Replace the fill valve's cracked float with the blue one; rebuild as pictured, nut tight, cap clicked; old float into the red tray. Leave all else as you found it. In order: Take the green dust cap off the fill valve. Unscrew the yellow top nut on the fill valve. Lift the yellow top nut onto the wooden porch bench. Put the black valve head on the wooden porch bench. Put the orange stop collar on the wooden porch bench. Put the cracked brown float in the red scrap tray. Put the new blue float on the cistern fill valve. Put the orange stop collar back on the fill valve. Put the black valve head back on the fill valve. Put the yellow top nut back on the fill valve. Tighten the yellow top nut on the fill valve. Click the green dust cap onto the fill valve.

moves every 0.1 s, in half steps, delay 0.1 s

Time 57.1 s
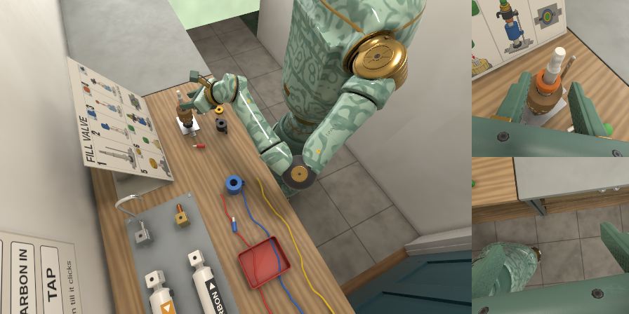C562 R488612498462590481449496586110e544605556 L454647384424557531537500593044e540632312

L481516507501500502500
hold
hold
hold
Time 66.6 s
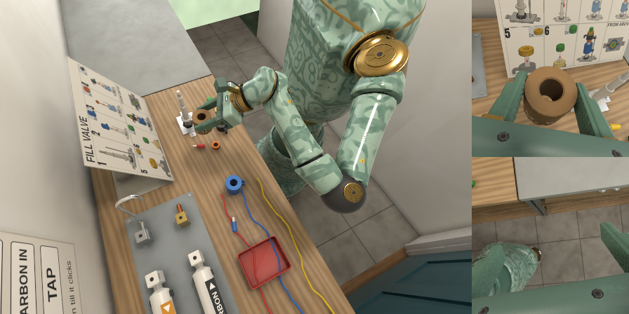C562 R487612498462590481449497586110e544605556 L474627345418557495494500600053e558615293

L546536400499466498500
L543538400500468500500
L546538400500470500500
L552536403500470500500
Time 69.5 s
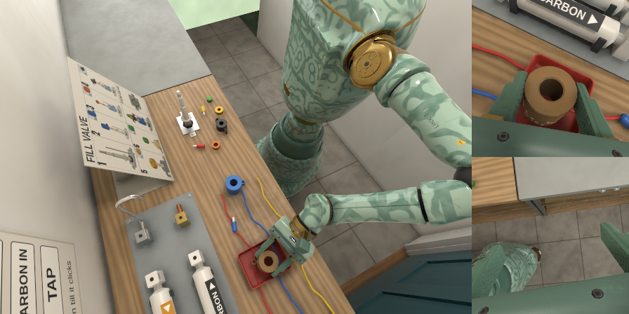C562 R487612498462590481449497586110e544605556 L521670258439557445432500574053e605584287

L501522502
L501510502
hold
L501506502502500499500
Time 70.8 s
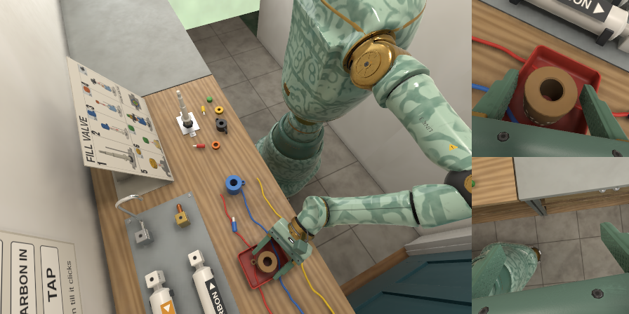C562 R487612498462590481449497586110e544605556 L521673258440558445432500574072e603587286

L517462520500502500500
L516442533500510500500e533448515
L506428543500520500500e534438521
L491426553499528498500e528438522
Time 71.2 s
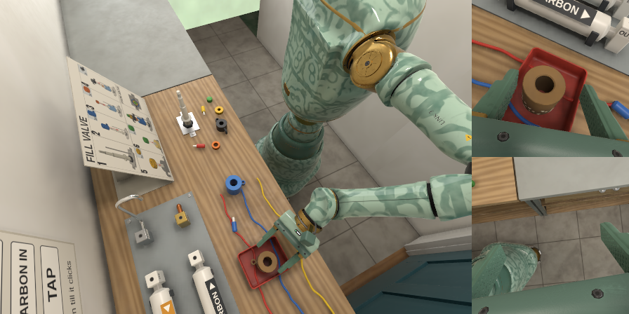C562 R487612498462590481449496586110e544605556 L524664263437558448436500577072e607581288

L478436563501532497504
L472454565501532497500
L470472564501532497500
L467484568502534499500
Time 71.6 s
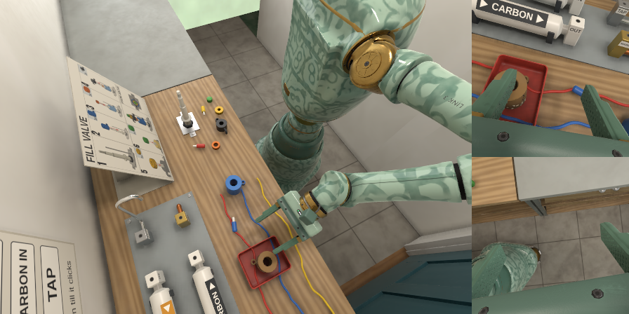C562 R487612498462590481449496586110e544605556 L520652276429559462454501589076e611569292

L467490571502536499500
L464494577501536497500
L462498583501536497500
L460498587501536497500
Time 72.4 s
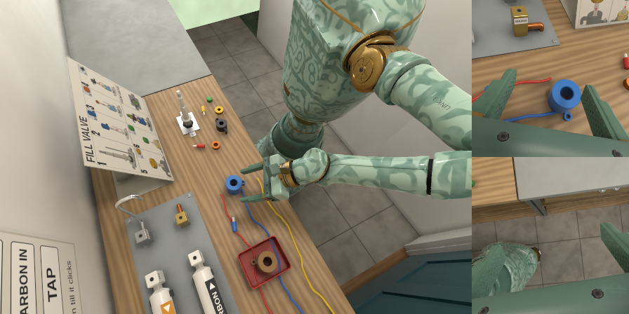C562 R487612498462590481449496586110e544605556 L504650310422562503504501600076e601571288

L469500574502530499500e458516489
L477498550502520499500e470514493
L488498526502512499500
hold
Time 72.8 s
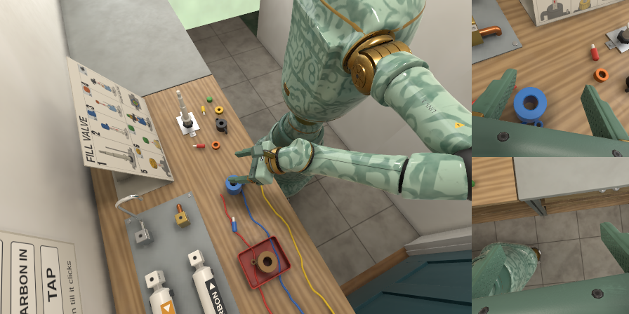C562 R487612498462590481449496586110e544605556 L498650323424563517522500598076e593574286

L499500503
hold
hold
L508520490
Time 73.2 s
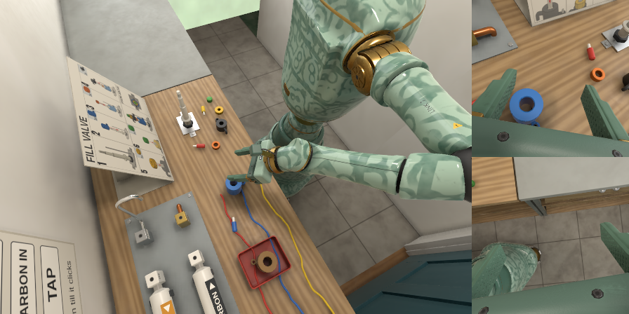C562 R487612498462590481449496586110e544605556 L498651324425563518523500597076e592574286

L516542480
L524560471
L525568468498500501500
L514562477
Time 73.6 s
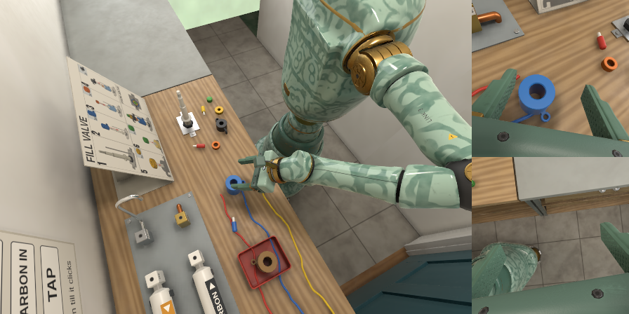C562 R487612498462590481449497586110e544605556 L501660319425563518523500597076e595580285

L497550488
L482538497
L472530501500498500500
L473524503
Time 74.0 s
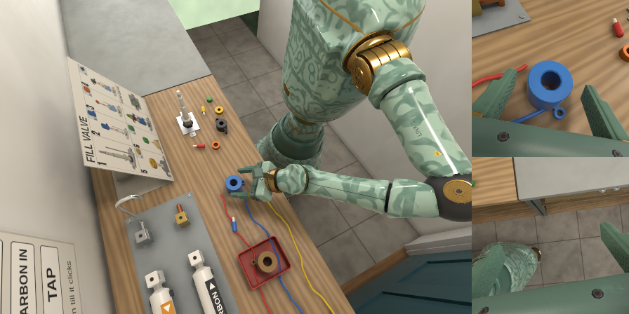C562 R487612498462590481449497586110e544605556 L500671317425563518523500597076e598594285

L474518507
L483510506
L495504503
hold
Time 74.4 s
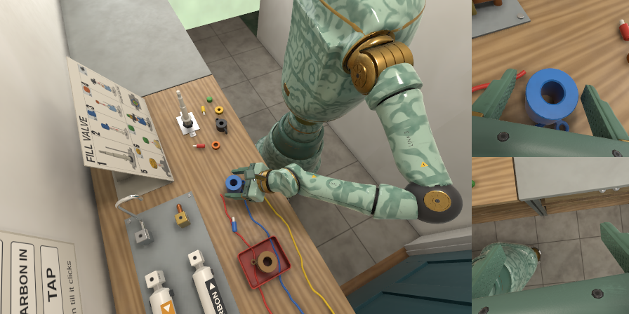C562 R487612498462590481449497586110e544605556 L495674318424563518523500597076e600609287

hold
hold
L500500500500500500460
L500500500500500500460
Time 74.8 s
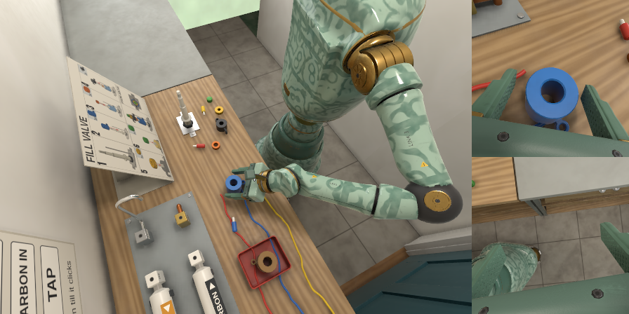C562 R487612498462590481449497586110e544605556 L496674318424563518523500597076e600609287

L500498500500500500460
L500498500500500500490
L500498500500500500490
L500500500500500500490
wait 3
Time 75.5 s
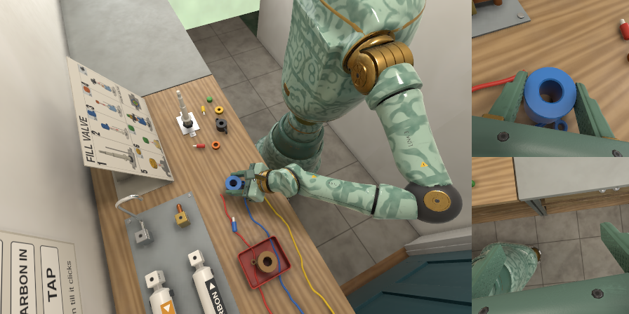C562 R487612498462590481449497586110e544605556 L495674318424563518523500597053e600610287

hold
L500492500500490500500
L500486500500480500500
L501482497500470500500
L500484496500466500500
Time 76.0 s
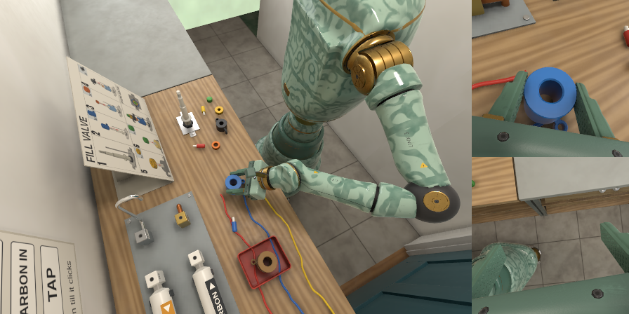C562 R487612498462590481449497586110e544605556 L495672318423563510514500599053e601612288

L500488496498464501500
L501494494498462501500
L501496494500462500500
L501498494501462502500
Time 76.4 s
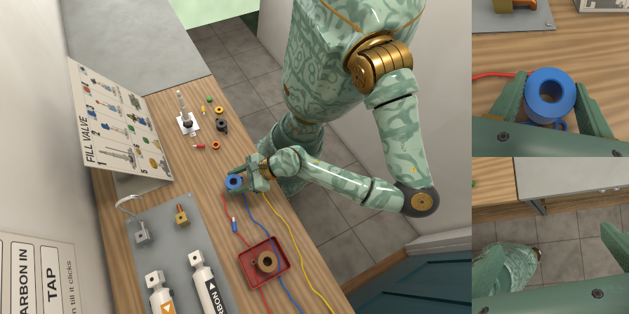C562 R487612498462590481449497586110e544605556 L496670317423563489487500599053e603624293

L501500497501464502500
L501500497500464500500e483580556
L500498496500464500500
L502500496500462500500
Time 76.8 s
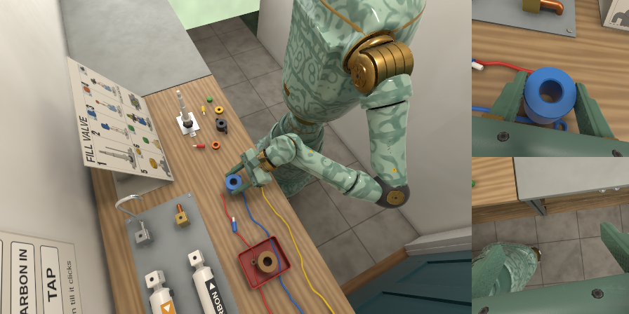C562 R487612498462590481449496586110e544605556 L496670316428563470461500592053e602640303

L502500496500462500500
L502500496500462500500
L502500496500464500500
L503500498499464498500
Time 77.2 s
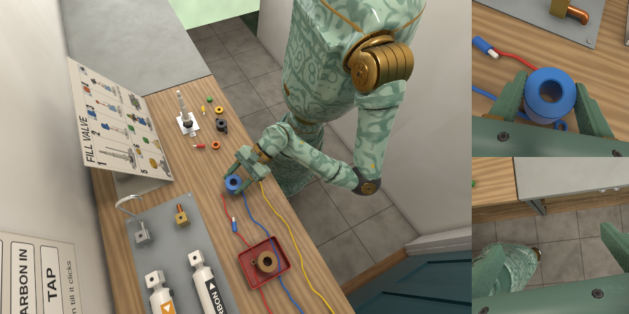C562 R487612498462590481449496586110e544605556 L496670316439563452438499578053e596654316

L503500498499462498500
L503500498500462500500
L503500498500464500500
L503500498500464500500
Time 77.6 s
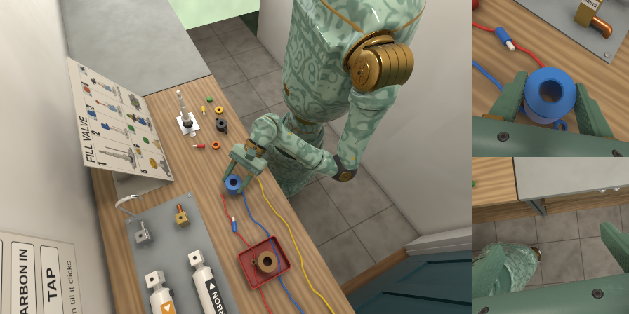C562 R487612498462590481449496586110e544605556 L497670315454563437419500559053e587663330

L503500498500464500500
L503502498500462500500
L505500497500462500500
L504500500500464500500
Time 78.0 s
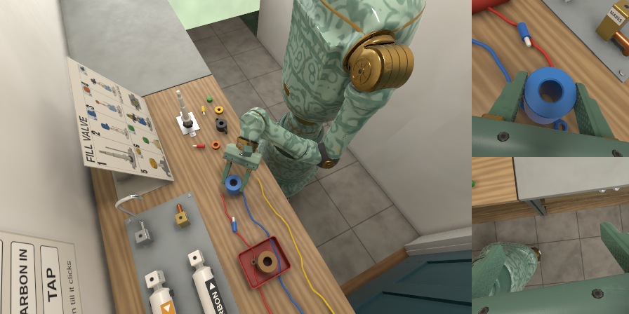C562 R487612498462590481449496586110e544605556 L497671315473563427406500535053e577667344

L504500500500464500500
L504500500500464500500
L504504500500464500500
L504506500500464500500
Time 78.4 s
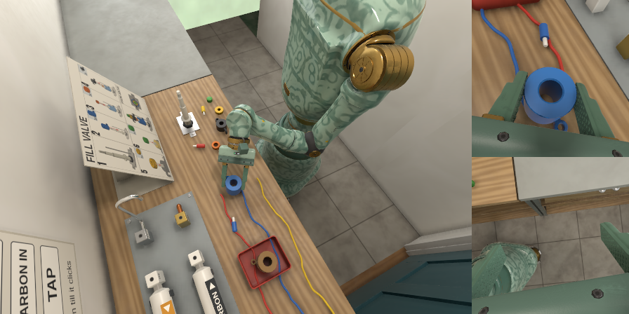C562 R487612498462590481449496586110e544605556 L498671315493563423400500509053e568668356

L504510500500464500500
L504514502500464500500
L504516502500474500500
L503514501500484500500
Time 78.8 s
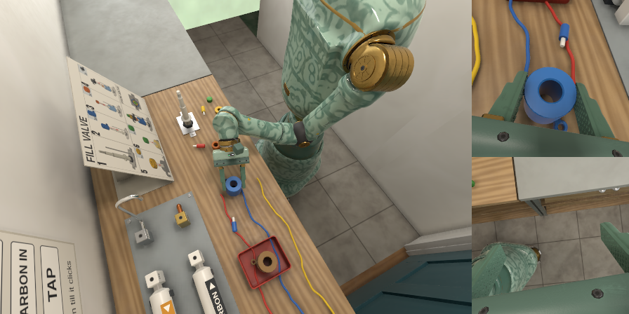C562 R487612498462590481449496586110e544605556 L499673315513563423401500483053e559665364

L502508499
hold
hold
L500504500
L500500500501500502524
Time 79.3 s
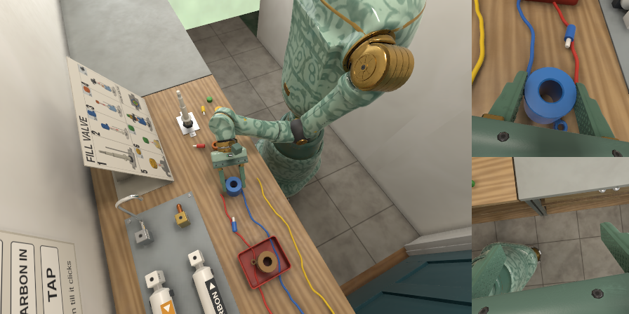C562 R487612498462590481449497586110e544605556 L499674315517562424402501479053e556664366

hold
hold
L500498500501500502500
L501494502
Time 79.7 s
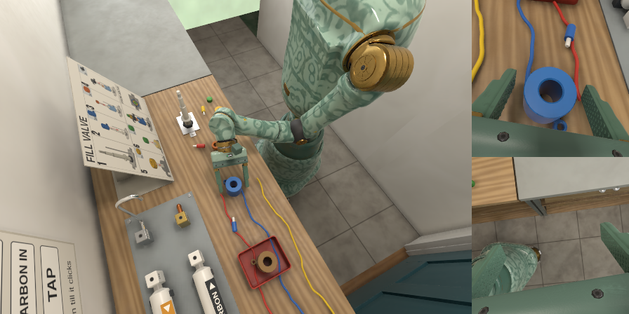C562 R487612498462590481449497586110e544605556 L499674315517563424402500478077e556664366

L499478513
L496464524
L497462521500506500500
L499468513500514500500
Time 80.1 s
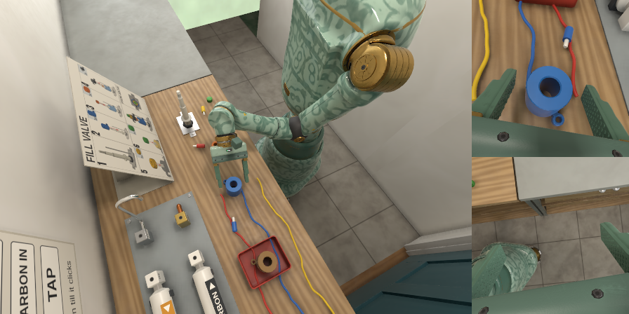C562 R487612498462590481449497586110e544605556 L498669318516563424402500479077e555663369

L498478504500524500500
L497486499499534498500
L497490499499538498500
L497490499500538500500
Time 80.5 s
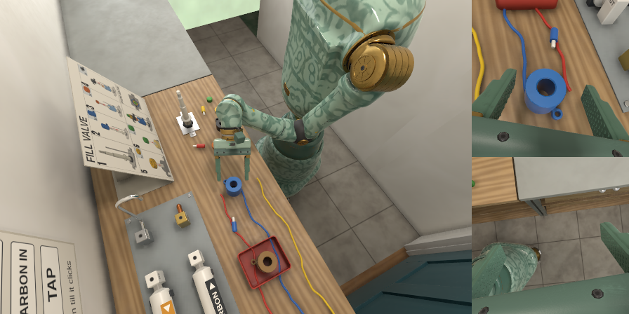C562 R487612498462590481449497586110e544605556 L498664319501563422400500499077e558665366

L496488500500538500500
L496488500500540500500
L497490499500540500500e542506443
L498490501500538500500e543502440
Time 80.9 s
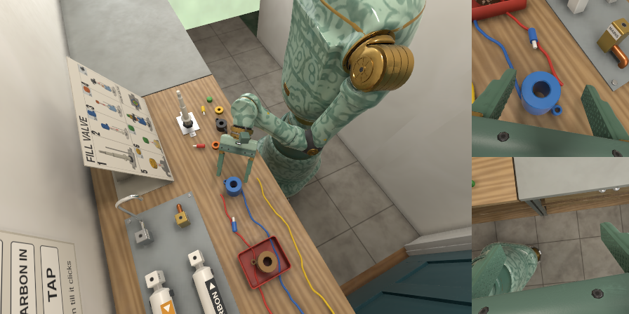C562 R487612498462590481449497586110e544605556 L497662319479563425404500527077e567668358

L498490501500538500500e540498444
L498488501500538500500
L498488501500538500500
L498488501500538500500
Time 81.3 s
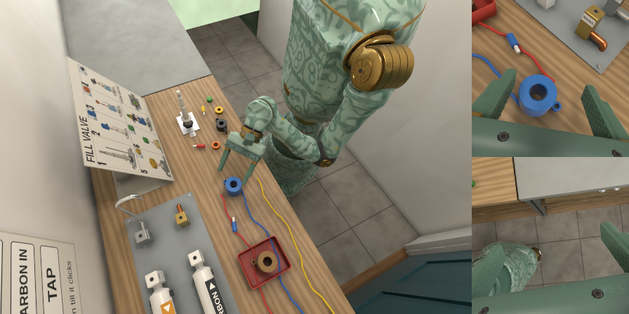C562 R487612498462590481449497586110e544605556 L496660320459563434415501553077e575667345

L499490503500538500500
L499490503500540500500
L499488503500540500500
L497488502500538500500
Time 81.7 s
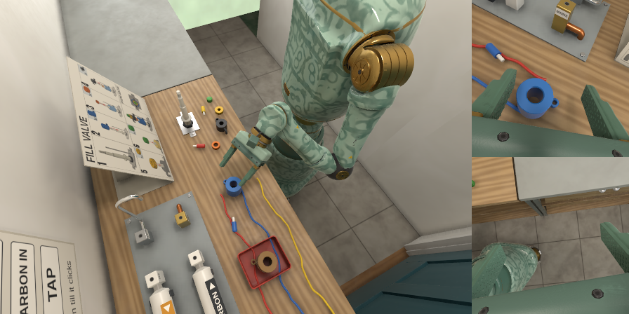C562 R487612498462590481449497586110e544605556 L496658320442563448433501575077e584664332

L494488502500538500500
L493490500500540500500
L496488500501540502500
L499488503501538502500
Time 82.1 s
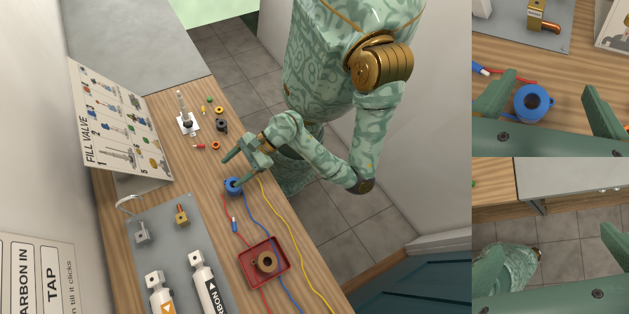C562 R487612498462590481449497586110e544605556 L495656320430563466457501590077e592655317

L504490507500538500500
L510490508500538500500e544440453
L513490509500538500500e542442462
L512490511500534500500
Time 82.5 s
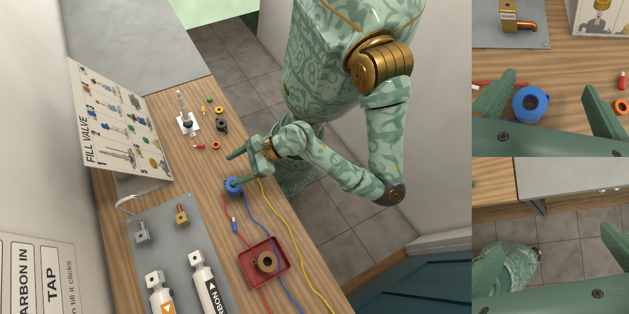C562 R487612498462590481449497586110e544605556 L496654321424563487483500599077e601642305

L507494507500520500500
hold
hold
L512526490
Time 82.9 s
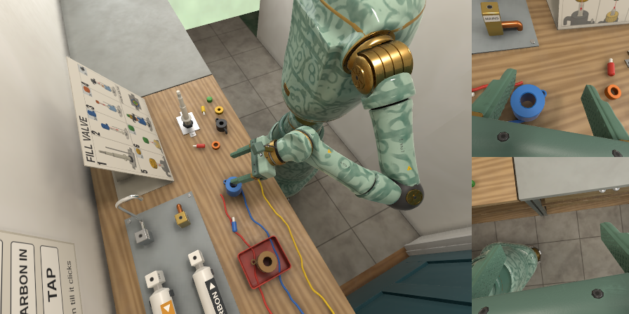C562 R487612498462590481449497586110e544605556 L497653322423563497496500600077e606635300

L525552480
L532568475
L523568476e546516535
L498556482
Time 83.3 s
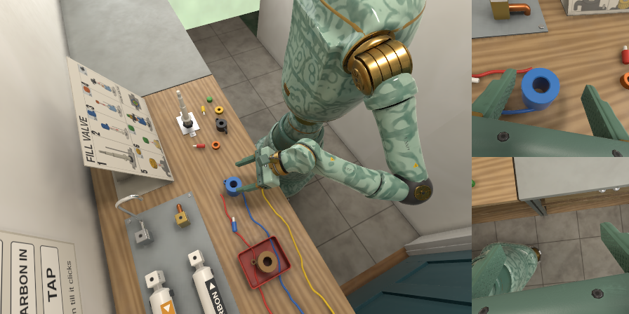C562 R488612498462590481449497586110e544605556 L502664318423563497496500600077e614636304

L476542492
L465532496
L468526499
L481514500501500502500
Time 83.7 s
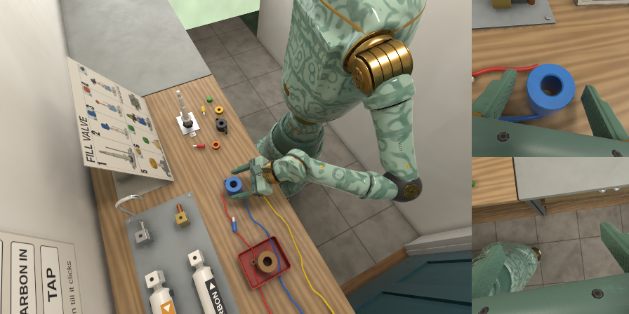C562 R487612498462590481449497586110e544605556 L497673317423563497496500600077e612641307

hold
hold
hold
L500500500500500500460
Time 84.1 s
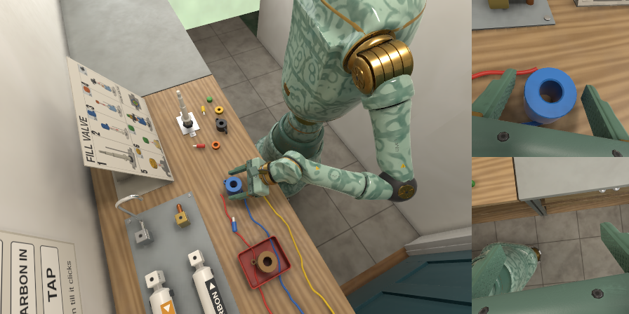C562 R487612498462590481449496586110e544605556 L496674317422563497496500600077e610642308

L500500500500500500460
L502500499500500500460
L502498499500500500490
L500498500500500500490
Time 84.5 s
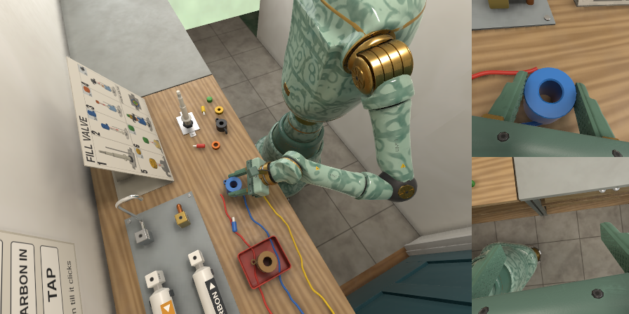C562 R487612498462590481449497586110e544605556 L496674317422563497496500600053e610642308

L500500500500500500490
hold
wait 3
L500474500
L500448504e493488485
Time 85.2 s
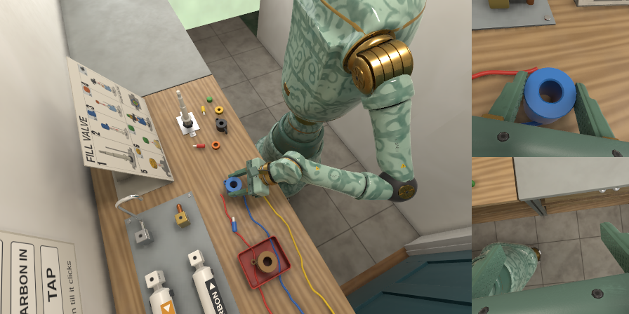C562 R487612498462590481449497586110e544605556 L496674317422563497496499600053e610642308

L494424520500504500500e478484476
L483414541500508500500e459482469
L472422565500514500500e437488471
L465440583500518500500e421502484
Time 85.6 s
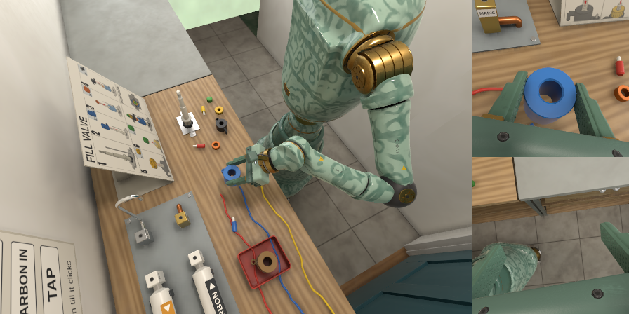C562 R487612498462590481449496586110e544605556 L493658322422563500499500600053e605639303

L462450593500520500500e410514496
L459452597500522500500e400520506
L460454598500522500500e396522516
L463454599500522500500e395518524
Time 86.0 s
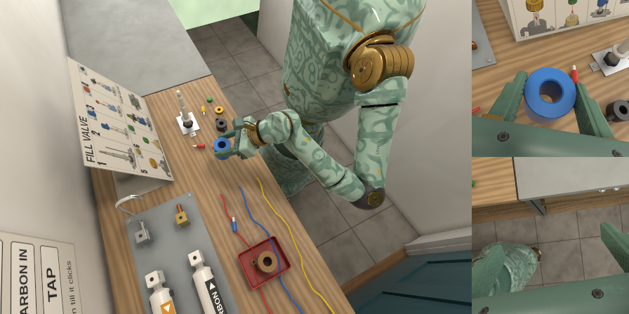C562 R487612498462590481449496586110e544605556 L485647342423563510514500599053e587641302

L463454599501522502500e394512531
L465454598503522501500e393506537
L464456596502522499500e395500540
L464458589500520500500e403492545
